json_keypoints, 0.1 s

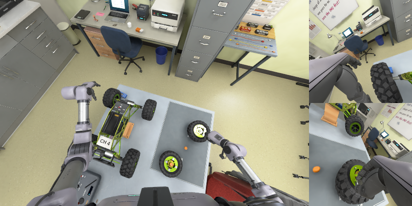R 235 -425 900, 0 -1 -100, 83 56 -1, 11, tips 15 33 124, 21 58 125, 5 59 125, -12 42 56, -28 40 51. L 592 424 1073, 0 0 -100, -100 0 0, 96, tips 15 12 123, 26 -105 124, 5 -106 125, -16 -106 122, -40 -102 103. Base. Camera 216 -2 1773, 36 -1 -93, -4 -100 0
{"right": {"points": [234.7, -424.1, 1020.0, 222.0, -433.7, 900.1, 247.3, -416.6, 899.9], "thumb": [14.6, 32.6, 123.6], "index": [21.4, 57.6, 125.5], "middle": [5.0, 58.7, 124.9], "ring": [-11.7, 42.2, 56.3], "little": [-27.6, 39.5, 50.9]}, "left": {"points": [592.3, 423.7, 1192.5, 534.3, 423.7, 1072.5, 650.3, 423.8, 1072.5], "thumb": [15.0, 12.0, 123.1], "index": [25.9, -105.4, 124.4], "middle": [5.0, -106.2, 125.3], "ring": [-16.1, -106.3, 121.7], "little": [-39.7, -102.0, 103.2]}, "base": [0.0, 0.0, 0.000]}

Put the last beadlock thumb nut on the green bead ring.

{"right": {"points": [248.1, -410.5, 1023.0, 242.7, -418.9, 903.0, 253.6, -402.1, 903.0], "thumb": [16.7, 47.0, 118.9], "index": [20.4, 48.8, 122.5], "middle": [5.0, 51.8, 122.0], "ring": [-11.5, 41.4, 56.7], "little": [-27.4, 39.6, 50.8]}, "left": {"points": [592.5, 424.1, 1192.8, 534.5, 424.0, 1072.8, 650.5, 424.0, 1072.8]}, "base": [0.1, -0.1, 0.000]}
